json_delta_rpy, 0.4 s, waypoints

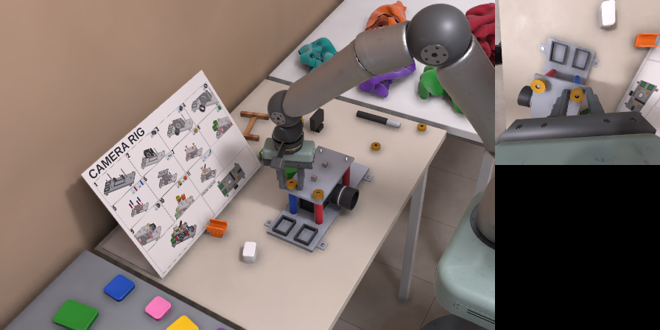R 505 140 109, 0 -1 -100, 93 36 0, 33. Base. Camera -24 941 1063, 47 -57 -68, -83 -55 -10

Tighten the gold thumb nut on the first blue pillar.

{"arm": {"position": {"x": -0.4, "y": -0.4, "z": -0.2}, "rotation": {"roll": 0.5, "pitch": 0.1, "yaw": 49.8}}}
